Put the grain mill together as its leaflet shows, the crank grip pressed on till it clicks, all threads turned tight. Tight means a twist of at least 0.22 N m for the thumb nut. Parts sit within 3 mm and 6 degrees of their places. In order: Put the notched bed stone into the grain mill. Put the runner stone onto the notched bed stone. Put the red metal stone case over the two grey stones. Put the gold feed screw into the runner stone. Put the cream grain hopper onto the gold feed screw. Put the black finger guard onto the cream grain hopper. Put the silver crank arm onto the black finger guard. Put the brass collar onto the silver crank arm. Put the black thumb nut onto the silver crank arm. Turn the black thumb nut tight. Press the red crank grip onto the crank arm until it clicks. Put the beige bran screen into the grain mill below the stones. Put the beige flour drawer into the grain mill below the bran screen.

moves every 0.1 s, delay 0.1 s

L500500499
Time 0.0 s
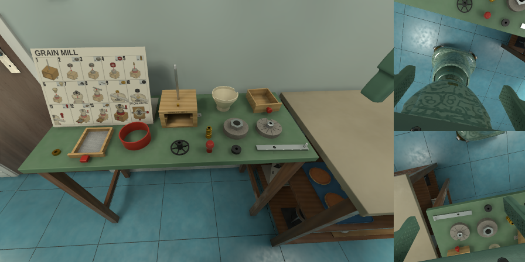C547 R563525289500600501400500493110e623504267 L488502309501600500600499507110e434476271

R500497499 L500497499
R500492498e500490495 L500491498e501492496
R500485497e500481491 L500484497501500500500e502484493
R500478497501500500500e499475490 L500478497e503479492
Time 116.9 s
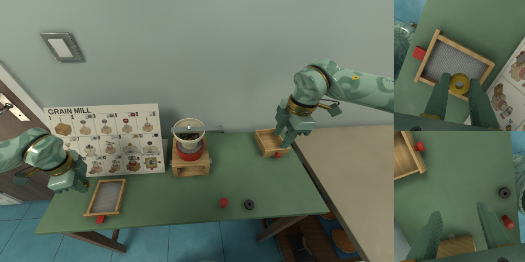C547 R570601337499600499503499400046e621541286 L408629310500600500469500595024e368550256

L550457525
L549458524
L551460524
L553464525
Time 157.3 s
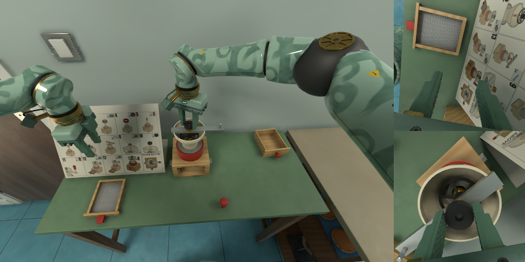C547 R494599353500600499414500550035e553529314 L419603328500600500494500600044e375539271

R501500500500560498500e500506501
R501499500499560498500
R501499500499561499500
R501499500499560499500
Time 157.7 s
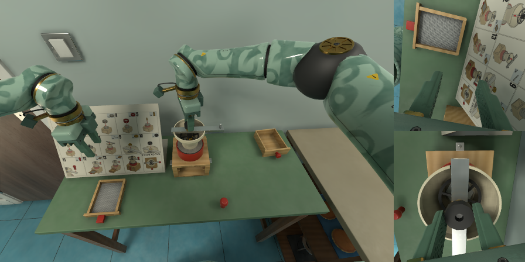C547 R494599353500600500482500598035e554531314 L419603328500600500494500600044e375539271

R501499500499560499500
R501499500499561499500
R501499500499560499500
R501499500499560499500
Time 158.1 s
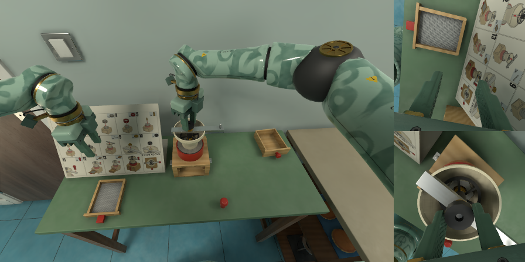C547 R494599353500600500564500577035e554532314 L419603328500600500494500600044e375539271

R501499500499561499500
R501499500500560499500
R501499500500560498500
R501499500500560498500
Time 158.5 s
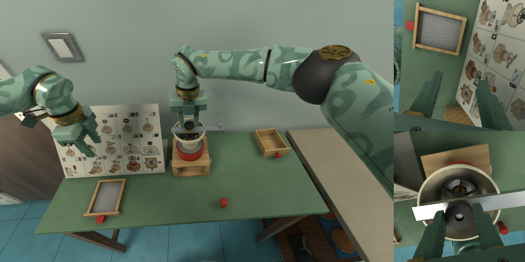C547 R494599353499600500600501500035e554534315 L419603328500600500494500600044e375539271

R501499500500560498500
R501499500500560498500
R501499500499560498500
R501499500499560498500
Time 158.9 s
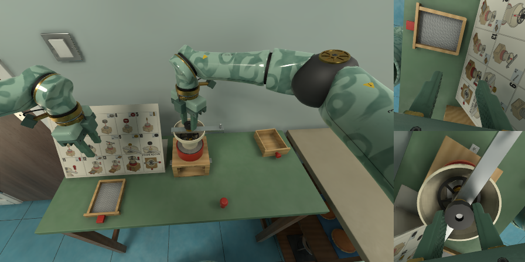C547 R494599353499600500565500424035e555536315 L419603328500600500494500600044e375539271

R501499500499560498500
R501499500499560499500
R501499500499560499500
R501499500499557499500
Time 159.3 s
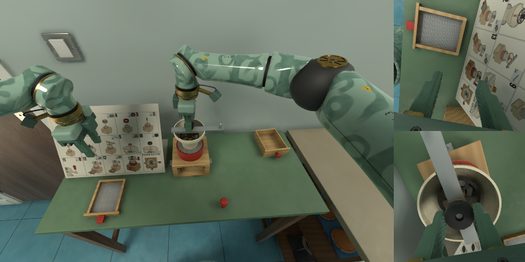C547 R494599353500600500484500401035e555538315 L419603328500600500494500600044e375539271

R501499500499537499500
R501499500499514500500
hold
hold
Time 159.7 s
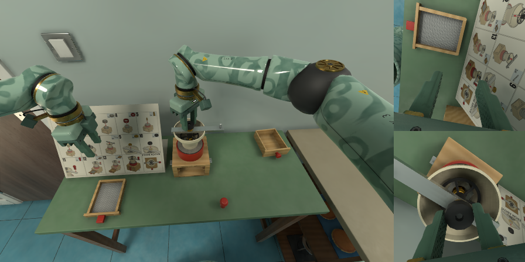C547 R494600353501600500435500424035e555540315 L419603328500600500494500600044e375539271

R501500500500500500500
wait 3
R501499500500476501511
R501499500500452501500
R500499499500441501500
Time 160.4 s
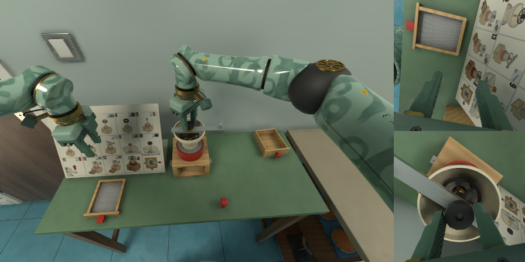C547 R494600353500600500444500417046e555539315 L419603328500600500494500600044e375539271

R499500499500440501500
R499500499500441501500
R500499499500441500500
R500499499500441500500
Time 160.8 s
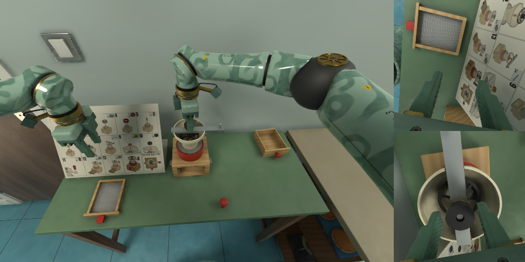C547 R494600353500600500527500404046e555537315 L419603328500600500494500600044e375539271

R500500499500441501500
R500499500500441501500
R501499500500445501500
R500499500500464501500
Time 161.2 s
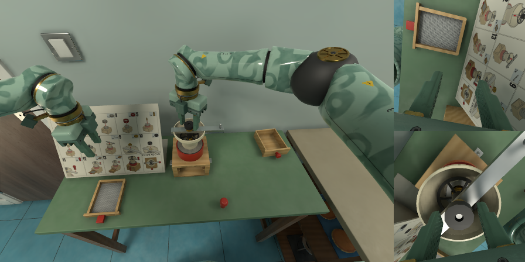C547 R494599353500600499590499457046e554534314 L419603328500600500494500600044e375539271

R500500499
R500500499500498500500
hold
hold
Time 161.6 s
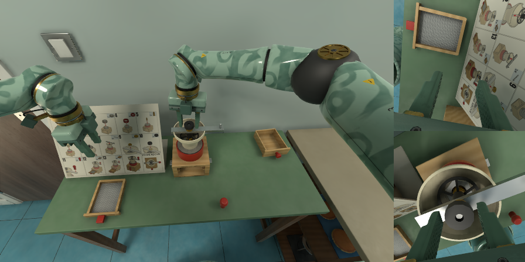C547 R494600353500600499599500488046e554533314 L419603328500600500494500600044e375539271

R500499500500524500480
R500499500500548499500
R501499499500560499500
R500499499500558499500
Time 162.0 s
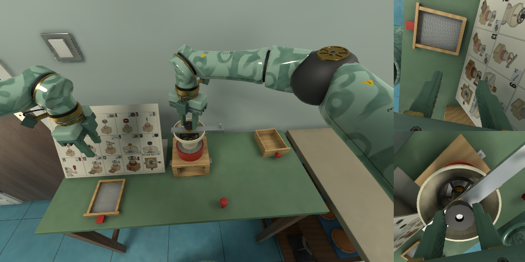C547 R494599353500600499585499447034e554534314 L419603328500600500494500600044e375539271

R500499499500544499500
R500499499500484500500
hold
hold
